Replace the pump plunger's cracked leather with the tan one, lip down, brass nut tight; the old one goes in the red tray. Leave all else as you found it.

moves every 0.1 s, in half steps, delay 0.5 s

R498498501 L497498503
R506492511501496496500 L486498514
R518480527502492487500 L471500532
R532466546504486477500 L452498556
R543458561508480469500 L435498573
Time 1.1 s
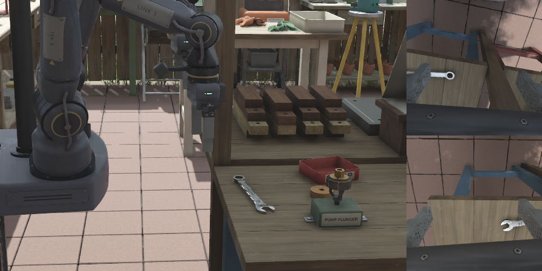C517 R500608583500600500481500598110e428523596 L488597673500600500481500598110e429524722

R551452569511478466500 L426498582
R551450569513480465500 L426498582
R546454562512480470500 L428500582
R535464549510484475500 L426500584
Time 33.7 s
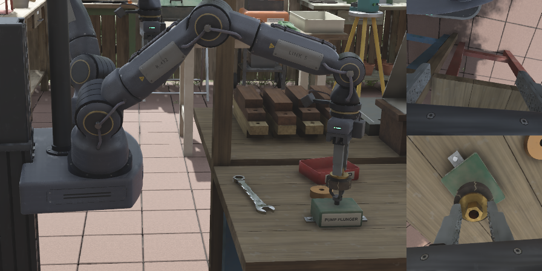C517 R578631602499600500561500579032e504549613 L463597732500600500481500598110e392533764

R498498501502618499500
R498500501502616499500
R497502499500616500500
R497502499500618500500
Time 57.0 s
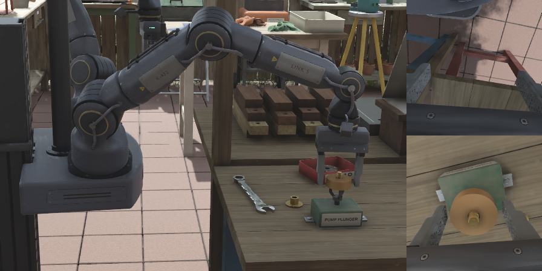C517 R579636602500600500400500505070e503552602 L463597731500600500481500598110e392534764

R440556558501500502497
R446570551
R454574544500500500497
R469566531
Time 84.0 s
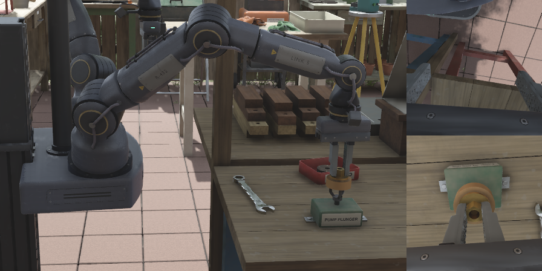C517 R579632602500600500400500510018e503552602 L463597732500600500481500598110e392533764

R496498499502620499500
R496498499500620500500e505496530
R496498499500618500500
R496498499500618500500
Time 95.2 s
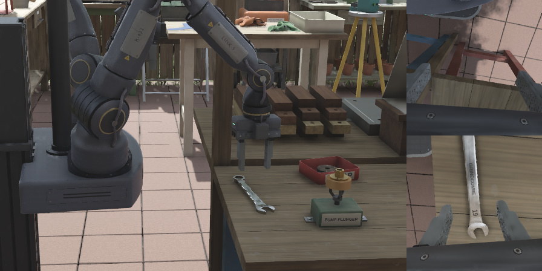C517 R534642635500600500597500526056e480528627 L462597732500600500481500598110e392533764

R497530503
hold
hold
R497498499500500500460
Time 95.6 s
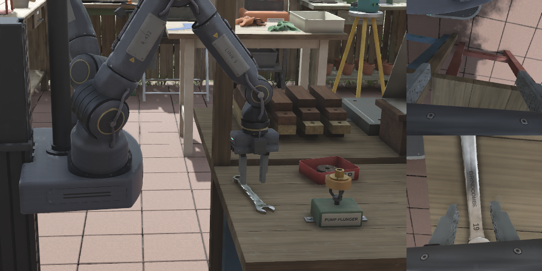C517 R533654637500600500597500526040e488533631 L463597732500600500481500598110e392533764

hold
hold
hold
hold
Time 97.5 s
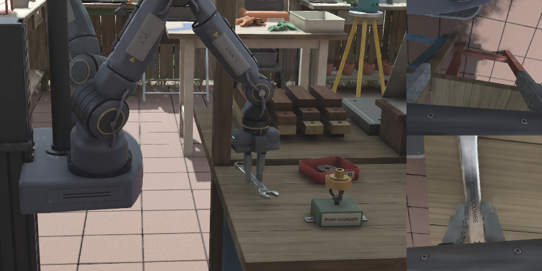C517 R535646636500600500595500532019e483529627 L462597732500600500481500598110e392533764

R537494480499482498500
R517522489500492500500
R503524497500498500500
hold
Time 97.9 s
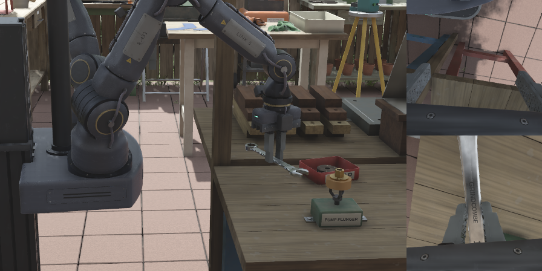C517 R548631629500600500584500554019e484530622 L463597732500600500481500598110e392533764

hold
hold
R508498493
R517498488500502500500
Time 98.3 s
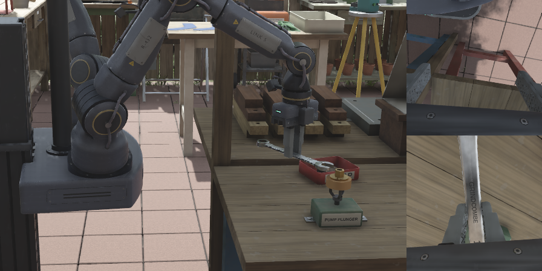C517 R555631625499600500577500564019e488533621 L463597732500600500481500598110e392533764

R521498486
R519498487
R517498483
R514498486
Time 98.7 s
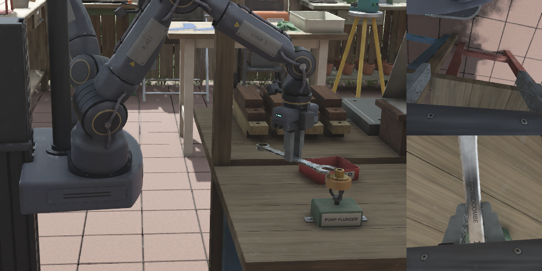C517 R555632625500600500577500564019e489533621 L462597732500600500481500598110e392533764

R509496490
hold
hold
R506498504499512498500
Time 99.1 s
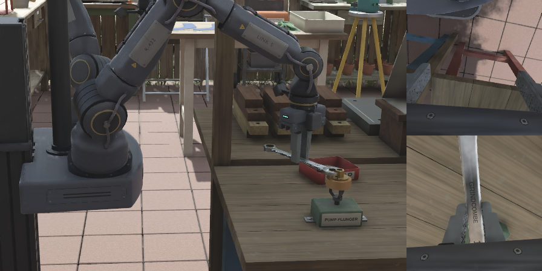C517 R560632623500600500577500563019e492536621 L463597732500600500481500598110e392533764

R514498510499524498500
R520498514499530498500
R522496513500532500500
R524496513500532500500
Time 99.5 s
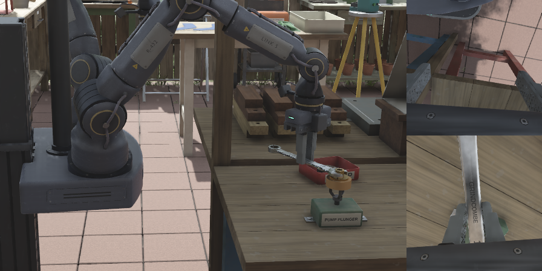C517 R562632621499600501577500563019e493536621 L462597732500600500481500598110e392533764

R524496513499532498500
R526498512501534497500
R528498511501536497500
R529498509501536497500
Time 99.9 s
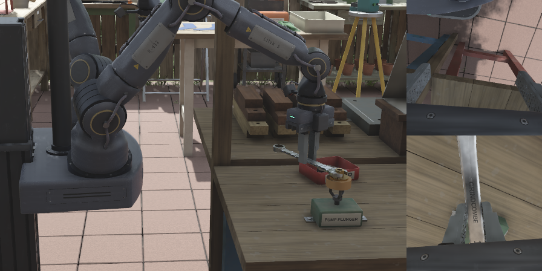C517 R565632623500600500586500552019e495538624 L462597732500600500481500598110e392533764

R531496508501536497500
R532496507501536497500
R532496505501536496500
R525498504501526496500
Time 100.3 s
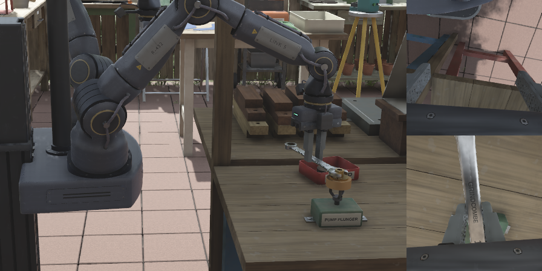C517 R569632625499600500594501535019e498541627 L462597732500600500481500598110e392533764

hold
R515496501502514495500
hold
R513496502
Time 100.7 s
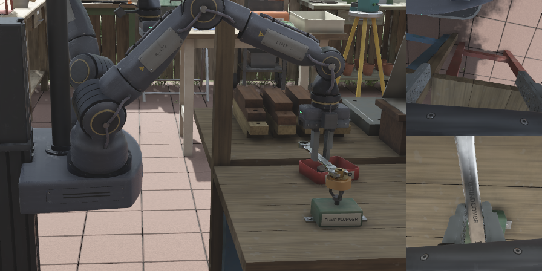C517 R573632627498600499599502517019e502544630 L462597732500600500481500598110e392533764

R504498501502502495500
R497498499502494495500
R496496499501494496500
R496496501
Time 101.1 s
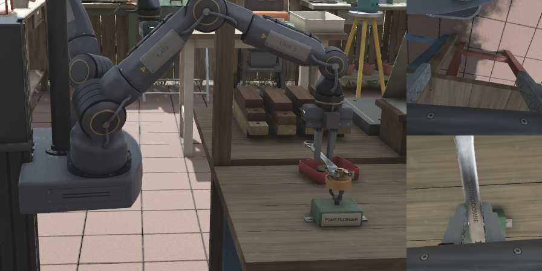C517 R574632627498600499599502512019e502545630 L462597732500600500481500598110e392533764

R492496514
R486496526
R481496537
R482496532
R487498517
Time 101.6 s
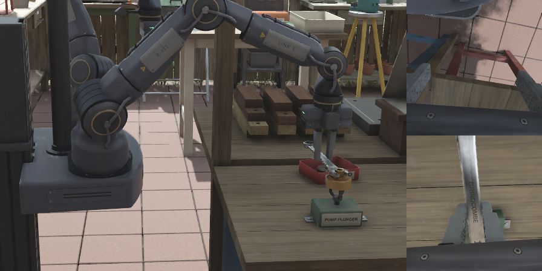C517 R574632627500600500599500515019e501543629 L463597732500600500481500598110e392533764

R494498506
hold
hold
R481484501500498500500
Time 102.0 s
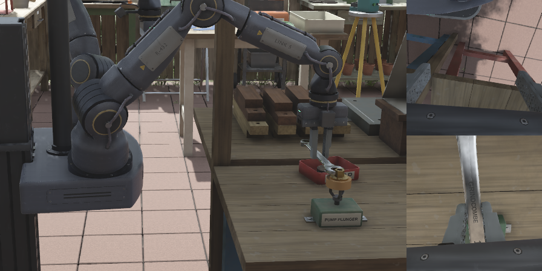C517 R571632632500600500599500516019e499541632 L462597732500600500481500598110e392533764

R460476502500496500500
R434494505500494500500
R414524508500494500500
R403546510500494500500
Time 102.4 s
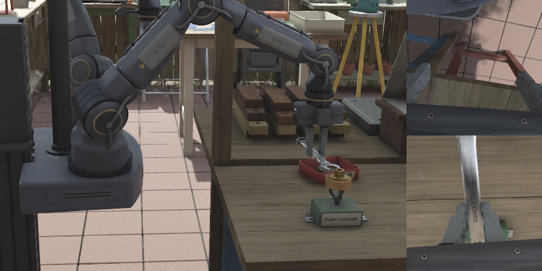C517 R570632634500600500599500516019e498541632 L463597732500600500481500598110e392533764

R407554508501494502500
R409558508501492502500
R415556507500492500500
R436550504
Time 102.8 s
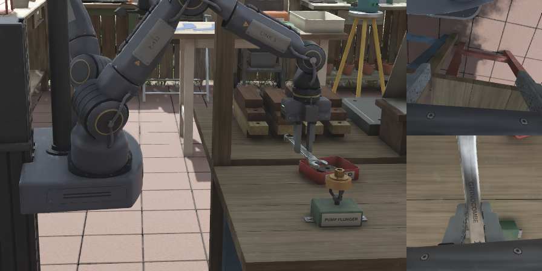C517 R557632635500600500598500519019e489534630 L462597732500600500481500598110e392533764

R455546504500498500500
R475542503
R487540500
R493540498
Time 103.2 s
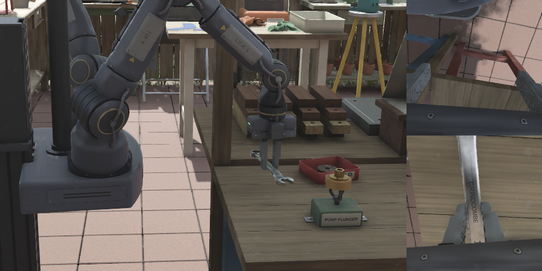C517 R539644637500600500597500525019e484530629 L463597732500600500481500598110e392533764

R497538499500500500521
R499524498
hold
hold
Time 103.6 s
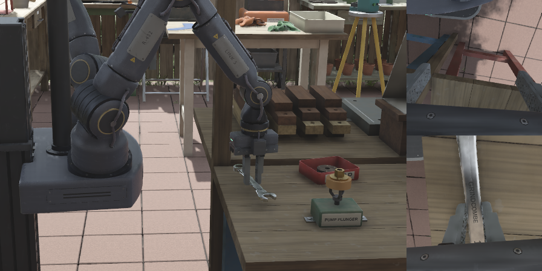C517 R532654638500600500597500526019e487532631 L463597732500600500481500598110e392533764

hold
hold
hold
hold
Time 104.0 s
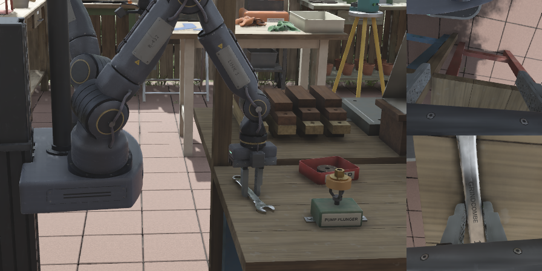C517 R532660637500600500597500526036e491535632 L463597732500600500481500598110e392533764

R498472501
R498446501
R494430500
R489426498500500500540
R480416497500498500540
R469406496500500500540
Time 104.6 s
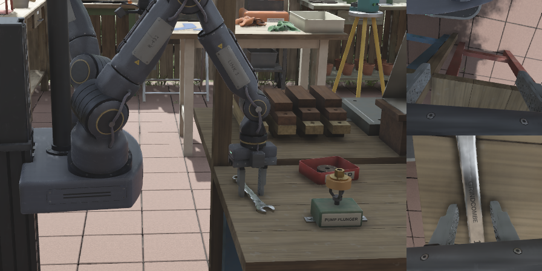C517 R532659637500600500597500526040e489534632 L463597732500600500481500598110e392533764

R457400494500500500540
R453398494501500502540
R451396494499500503540
R453400494498500501528
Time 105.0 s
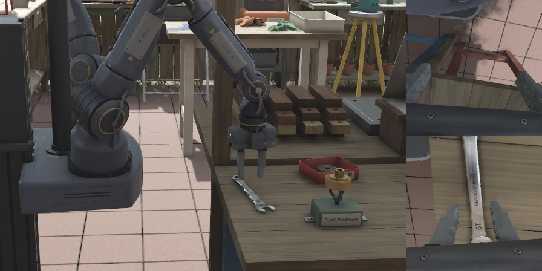C517 R531644637500600500597500526040e477526627 L462597732500600500481500598110e392533764

R460416495
R469436496
R485466499
R496488499
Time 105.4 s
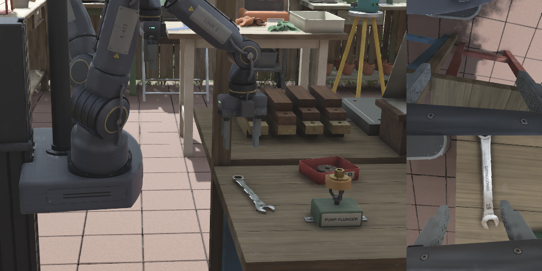C517 R522623636500600501597500526079e458521614 L462597732500600500481500598110e392533764

hold
hold
hold
hold
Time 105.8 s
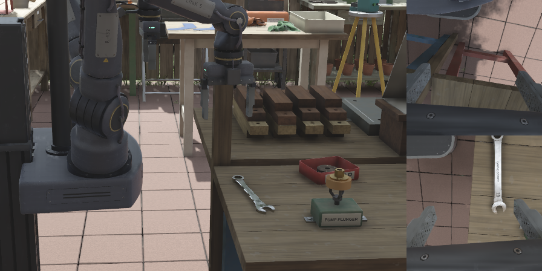C517 R515607635501600500597499526099e448522602 L462597732500600500481500598110e392533764

hold
R500500500
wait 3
R498500501
hold
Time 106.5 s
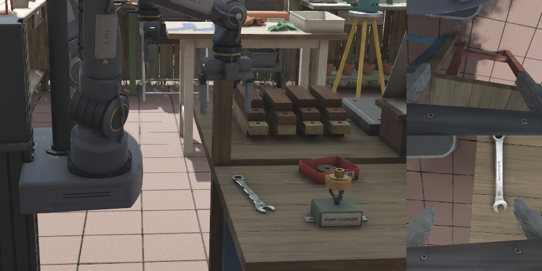C517 R515606635500600500597500526099e449522602 L462597732500600500481500598110e392533764

hold
hold
hold
hold
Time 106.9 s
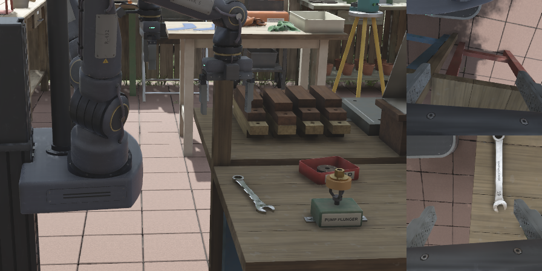C517 R515606635500600500597500526099e449522603 L462597732500600500481500598110e392533764

hold
hold
hold
hold
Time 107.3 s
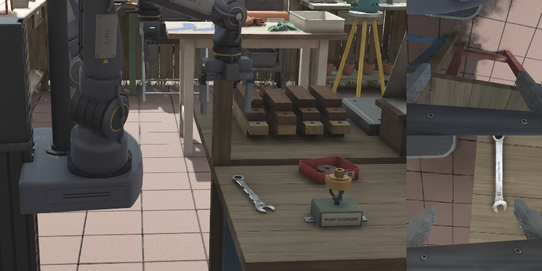C517 R515606636500600500597500526099e449522603 L462597732500600500481500598110e392533764

done
